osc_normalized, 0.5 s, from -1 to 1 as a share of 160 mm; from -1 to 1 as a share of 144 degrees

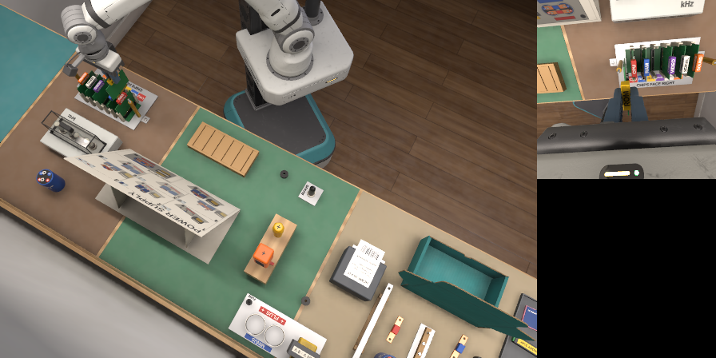R 21 -557 1042, 1 -1 -100, -80 -60 -1, 11. Base. Camera 797 -415 2080, -28 13 -95, 41 91 0

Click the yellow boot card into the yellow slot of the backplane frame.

[-0.299, -0.248, -0.311, 0.000, 0.000, 0.000, 1.00, 0.000, 0.000, 0.000]
